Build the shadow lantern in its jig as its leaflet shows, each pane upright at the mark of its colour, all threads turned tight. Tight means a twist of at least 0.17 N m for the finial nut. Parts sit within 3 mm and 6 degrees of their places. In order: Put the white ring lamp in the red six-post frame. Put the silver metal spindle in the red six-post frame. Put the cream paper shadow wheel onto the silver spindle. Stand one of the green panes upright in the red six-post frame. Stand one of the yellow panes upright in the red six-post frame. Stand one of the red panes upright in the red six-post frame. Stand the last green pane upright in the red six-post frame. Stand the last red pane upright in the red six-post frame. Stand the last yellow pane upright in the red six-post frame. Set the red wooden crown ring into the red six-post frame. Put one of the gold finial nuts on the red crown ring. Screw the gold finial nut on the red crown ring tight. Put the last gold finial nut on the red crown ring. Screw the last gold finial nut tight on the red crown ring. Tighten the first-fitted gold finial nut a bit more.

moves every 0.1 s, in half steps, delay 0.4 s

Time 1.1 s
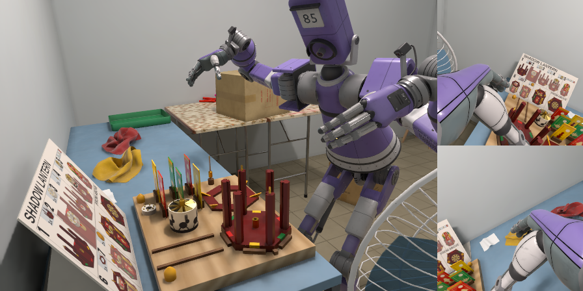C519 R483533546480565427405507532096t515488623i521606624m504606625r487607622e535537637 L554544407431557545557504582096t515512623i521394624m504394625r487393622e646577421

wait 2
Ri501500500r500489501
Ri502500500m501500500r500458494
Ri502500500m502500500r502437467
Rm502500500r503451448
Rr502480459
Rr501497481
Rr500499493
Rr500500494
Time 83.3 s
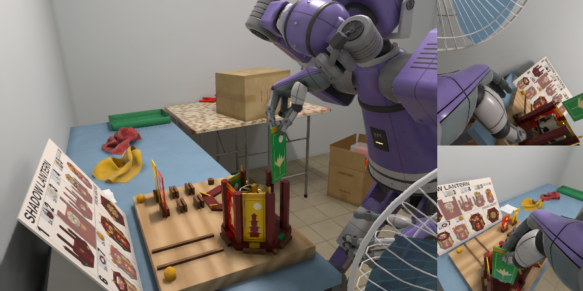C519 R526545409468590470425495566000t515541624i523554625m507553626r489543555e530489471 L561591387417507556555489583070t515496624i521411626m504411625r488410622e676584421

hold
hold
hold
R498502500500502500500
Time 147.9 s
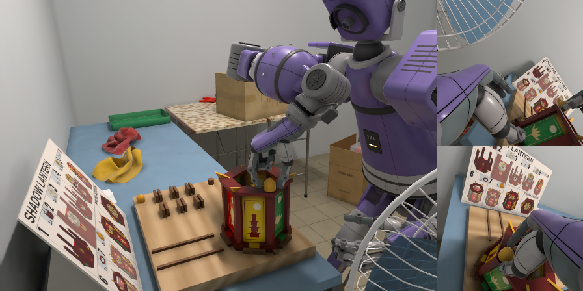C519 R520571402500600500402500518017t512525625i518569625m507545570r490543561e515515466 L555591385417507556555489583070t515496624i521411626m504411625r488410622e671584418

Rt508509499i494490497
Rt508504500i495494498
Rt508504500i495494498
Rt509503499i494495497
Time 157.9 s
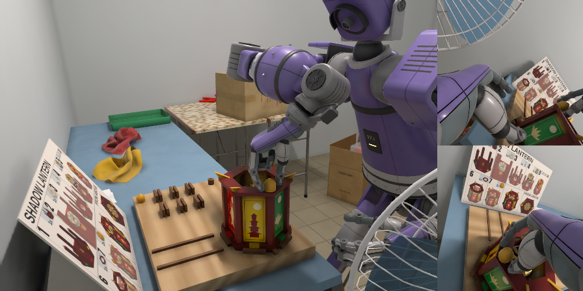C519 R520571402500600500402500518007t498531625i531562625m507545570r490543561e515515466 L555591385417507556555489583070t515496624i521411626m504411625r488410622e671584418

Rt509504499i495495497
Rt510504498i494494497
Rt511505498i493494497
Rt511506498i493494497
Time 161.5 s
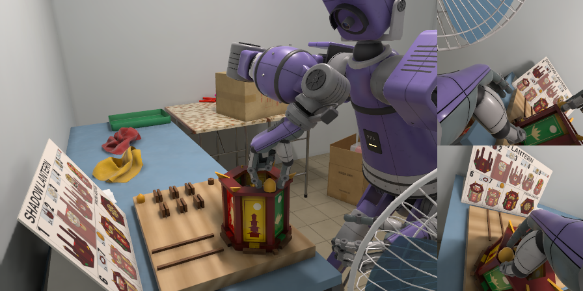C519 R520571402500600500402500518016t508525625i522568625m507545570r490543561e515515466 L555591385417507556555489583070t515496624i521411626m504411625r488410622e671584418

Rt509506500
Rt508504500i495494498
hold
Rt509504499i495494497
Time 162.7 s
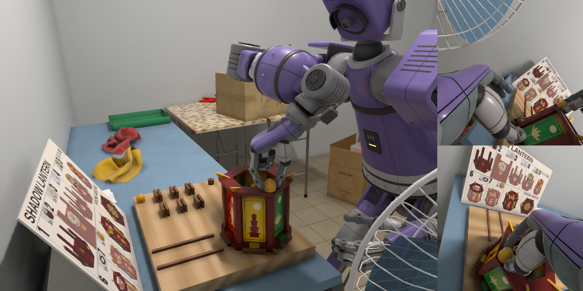C519 R520572402500600500402500518008t509531625i520563625m507545570r490543561e515515466 L555591385417507556555489583070t515496624i521411626m504411625r488410622e671584418

Rt499497500i501504500
Rt492499500i507501500
Rt486503500i513497500
R500502500t484507500i514493500
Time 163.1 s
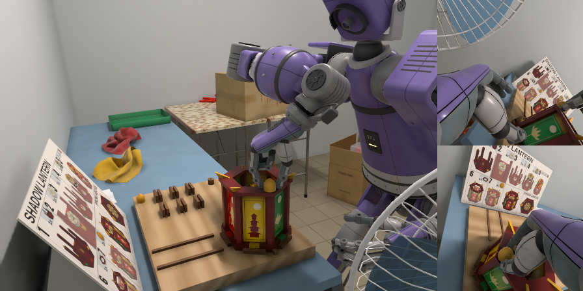C519 R520571402500600500402500518013t515528625i515565625m507545570r490543561e515515466 L555591385417507556555489583070t515496624i521411626m504411625r488410622e671584418

Rt490509500i509492500
Rt499510499i501492499
Rt507511499i496490498
Rt509510499i494490498
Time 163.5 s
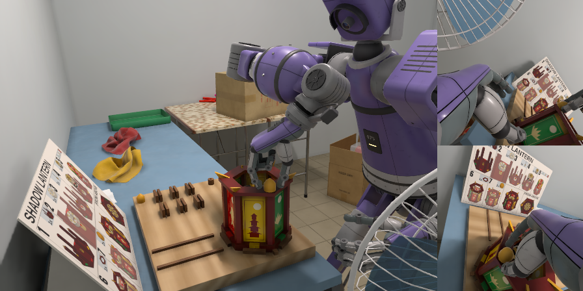C519 R520571402500600500402500518016t508525625i523568625m507545570r490543561e515515466 L555591385417507556555489583070t515496624i521411626m504411625r488410622e671584418

Rt508504500i495493498
Rt508504500i495494498
Rt509504499i495495497
Rt510504498i494495497
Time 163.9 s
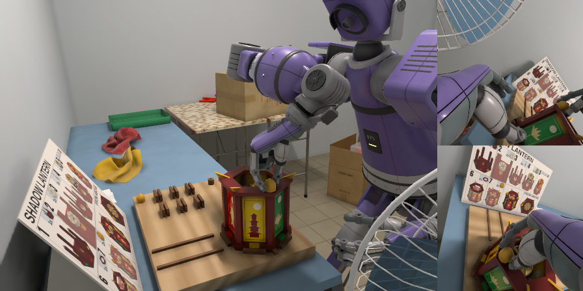C519 R520572402500600500402500518000t501537625i530558625m507545570r490543561e515515466 L555591385417507556555489583070t515496624i521411626m504411625r488410622e671584418

Rt511505498i494494497
Rt511506498i493494497
Rt511507498i494493498
Rt510508498i495492498
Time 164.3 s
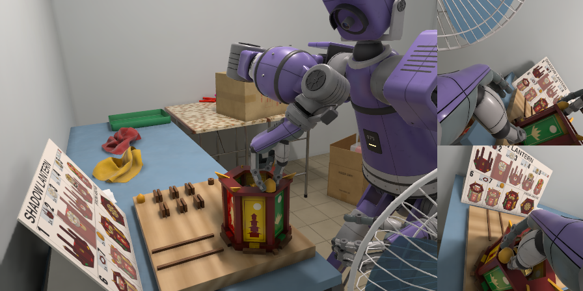C519 R520572402500600500402500518003t503534625i526560625m507545570r490543561e515515466 L555591385417507556555489583070t515496624i521411626m504411625r488410622e671584418

Rt509510498
Rt505498500i499502500
Rt503495500i499505500
Ri500505500
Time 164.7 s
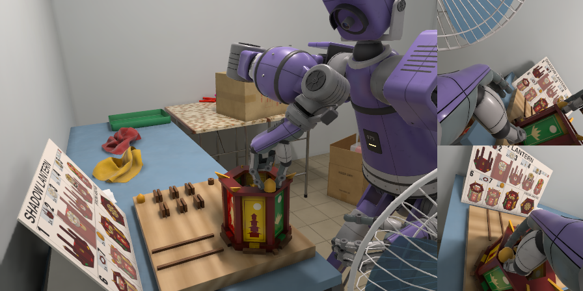C519 R520572402500600500402500518009t510530625i517563625m507545570r490543561e515515466 L555591385417507556555489583070t515496624i521411626m504411625r488410622e671584418

Rt495498500i504503500
Rt488502500i511499500
Rt484506500i514494500
Rt487508499i512493499
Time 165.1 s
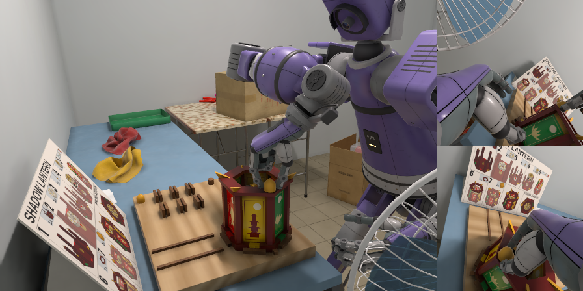C519 R520572402500600500402500518013t515527625i515566625m507545570r490543561e515515466 L555591385417507556555489583070t515496624i521411626m504411625r488410622e671584418

Rt496509499i505492499
Rt504510499i498491498
Rt508510499i494490498
Rt509505500
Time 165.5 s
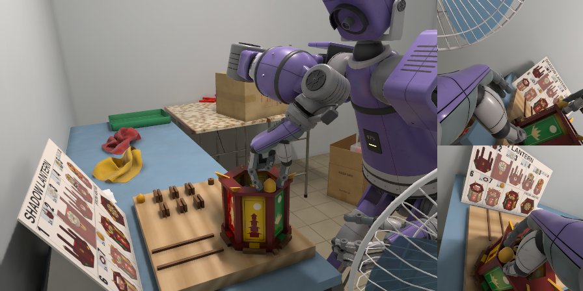C519 R520572402500600500402500518014t504527625i526566626m507545570r490543561e515515466 L555591385417507556555489583070t515496624i521411626m504411625r488410622e671584418

Ri495494498
Rt509504500i495494498
Rt509504499i494495497
Rt510505498i493495497
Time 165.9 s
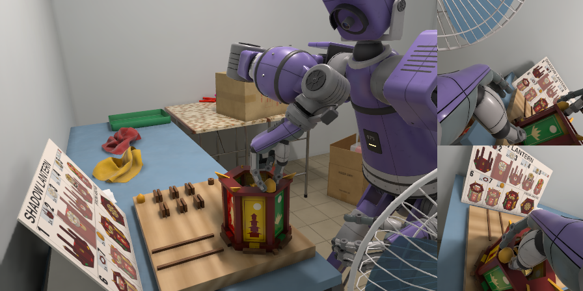C519 R520572402500600500402500518000t501537624i529558625m507545570r490543561e515515466 L555591385417507556555489583070t515496624i521411626m504411625r488410622e671584418

Rt511505498i493494497
Rt511507498i494493498
Rt510508498i495492498
Rt509509498
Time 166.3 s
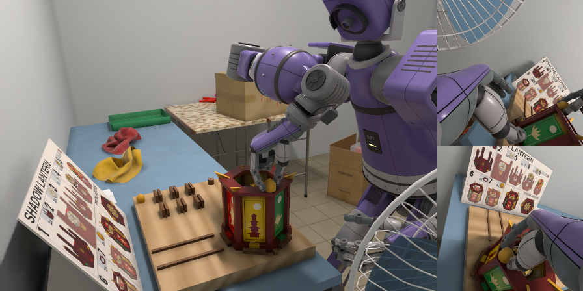C519 R520572402500600500402500518004t504534625i526560625m507545570r490543561e515515466 L555591385417507556555489583070t515496624i521411626m504411625r488410622e671584418

Rt505499500i498501500
Rt503496500i499504500
Rt503495500i500506500
Rt498497500i502504500
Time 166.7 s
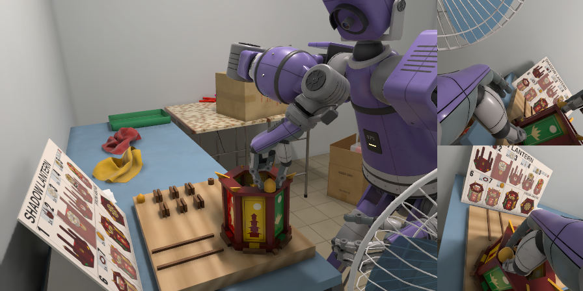C519 R520572402500600500402500518009t511530625i517563625m507545570r490543561e515515466 L555591385417507556555489583070t515496624i521411626m504411625r488410622e671584418

Rt491500500i508501500
Rt485504500i513496500
Rt485508500i514492500
Rt492509499i508492499
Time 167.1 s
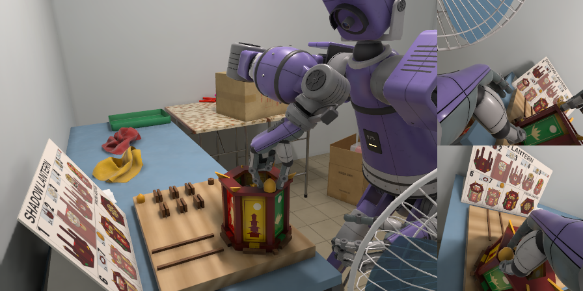C519 R520572402500600500402500518015t516526625i515567625m507545570r490543561e515515466 L555591385417507556555489583070t515496624i521411626m504411625r488410622e671584418

Rt501509499i500491498
Rt507510499i495490498
Rt508509499i494491498
Rt508504500i495494498
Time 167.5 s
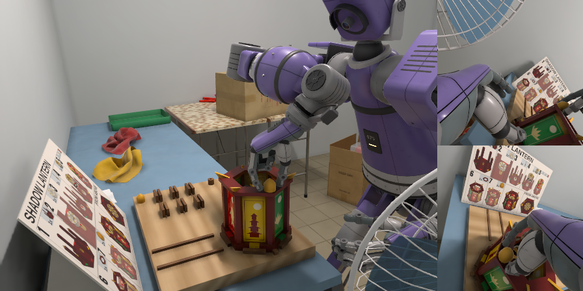C519 R520572402500600500402500518012t501528625i529565626m507545570r490543561e515515466 L555591385417507556555489583070t515496624i521411626m504411625r488410622e671584418

Rt508504500i495494498
Rt509504499i495495497
Rt510504498i494495497
Rt511505498i494494497
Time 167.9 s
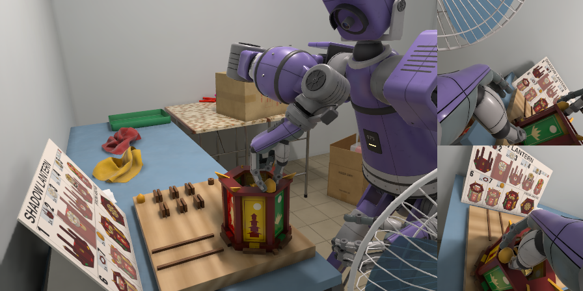C519 R520572402500600500402500518000t501537624i529558625m507545570r490543561e515515466 L555591385417507556555489583070t515496624i521411626m504411625r488410622e671584418

Rt511506498i494493498
Rt510508498i494493498
Rt510509498
hold
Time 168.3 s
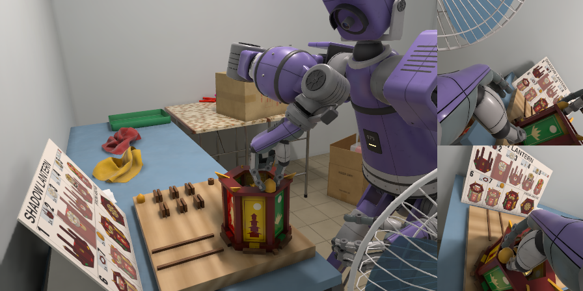C519 R520572402500600500402500518005t505533624i525561625m507545570r490543561e515515466 L555591385417507556555489583070t515496624i521411626m504411625r488410622e671584418

Rt504498500i498503500
Rt503495500i499506500
Rt501495500
Rt494498500i505503500
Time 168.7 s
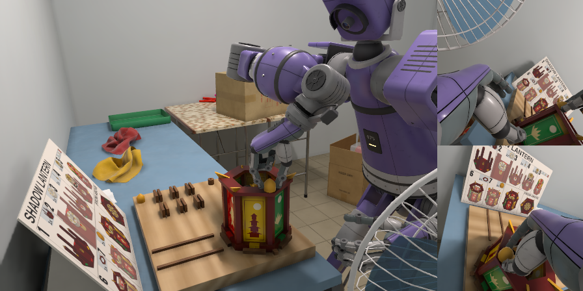C519 R520572402500600500402500518009t512530625i517563625m507545570r490543561e515515466 L555591385417507556555489583070t515496624i521411626m504411625r488410622e671584418

Rt487502500i512498500
Rt484507500i515493500
Rt489509500i511492500
Rt497509499i503492499
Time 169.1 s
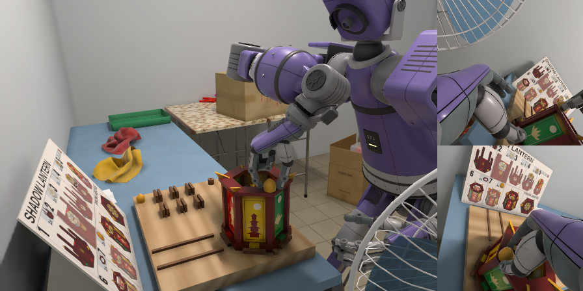C519 R520572402500600500402500518016t516525625i515568625m507545570r490543561e515515466 L555591385417507556555489583070t515496624i521411626m504411625r488410622e671584418

Rt505510499i496491498
Rt509510499i494490498
Rt508505500i495493498
Rt508504500
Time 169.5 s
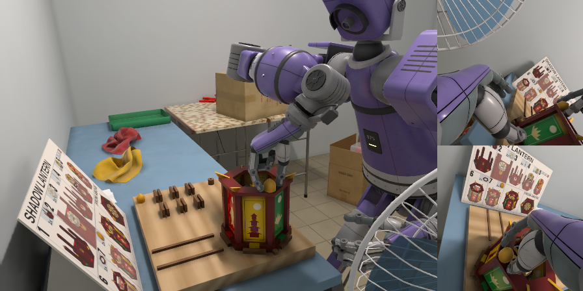C519 R520572402500600500402500518009t499530625i531563625m507545570r490543561e515515466 L555591385417507556555489583070t515496624i521411626m504411625r488410622e671584418

Rt509504499i495494497
Rt510504498i494495497
Rt511504498i493495497
Rt511505498i493494497
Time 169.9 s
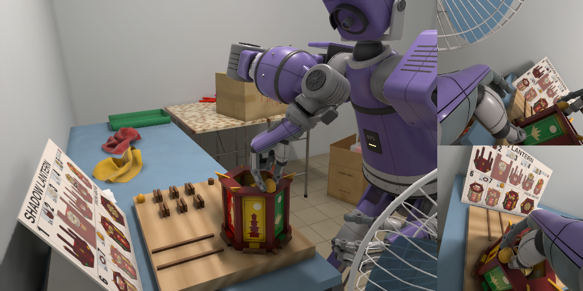C519 R520572402500600500402500518001t502536625i528558625m507545570r490543561e515515466 L555591385417507556555489583070t515496624i521411626m504411625r488410622e671584418

Rt511507498i494493498
Rt510508498i495492498
Rt509510498
Rt505499500i499502500
